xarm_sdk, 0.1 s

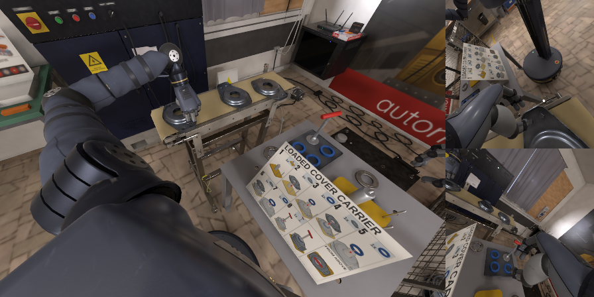R 519 -220 1092, 26 27 -93, 66 66 37, 22, tips 15 28 125, 24 65 125, 7 65 125, -10 40 66, -22 39 60. L 390 456 966, 8 24 -97, 29 92 26, 24, tips 15 -27 124, 23 -67 125, 6 -67 125, -10 -40 66, -21 -39 59. Base. Head 38 54. Camera 108 45 1399, 46 36 -81, 62 -79 0
right.set_servo_cartesian([519.3, -220.3, 1092.4, 158.0, -0.2, 135.2])
right.set_gripper_position(196)
right.move_thumb(15.2, 28.2, 124.6)
right.move_index(23.6, 65.5, 125.3)
right.move_middle(6.5, 65.3, 125.1)
right.move_ring(-9.6, 40.3, 66.4)
right.move_little(-21.5, 39.4, 59.6)
left.set_servo_cartesian([389.9, 456.2, 965.5, 165.0, 0.3, 162.6])
left.set_gripper_position(214)
left.move_thumb(14.8, -27.4, 124.4)
left.move_index(23.5, -66.6, 125.1)
left.move_middle(6.1, -66.7, 125.2)
left.move_ring(-9.8, -40.1, 66.3)
left.move_little(-21.3, -39.2, 59.4)
base.move(0.0, 0.0, 0.0)
head.move(38.0, 53.9)

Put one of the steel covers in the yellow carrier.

right.set_servo_cartesian([519.7, -219.9, 1092.5, 158.0, -0.2, 135.1])
right.set_gripper_position(192)
right.move_thumb(14.9, 28.4, 124.3)
right.move_middle(6.5, 65.1, 125.2)
right.move_ring(-9.6, 40.4, 66.6)
right.move_little(-21.5, 39.2, 59.3)
left.set_servo_cartesian([386.1, 457.0, 965.5, 164.8, 0.0, 161.0])
left.set_gripper_position(212)
left.move_thumb(14.9, -27.4, 124.3)
left.move_index(23.5, -66.6, 125.0)
left.move_ring(-10.0, -40.5, 66.0)
left.move_little(-20.6, -39.1, 59.8)
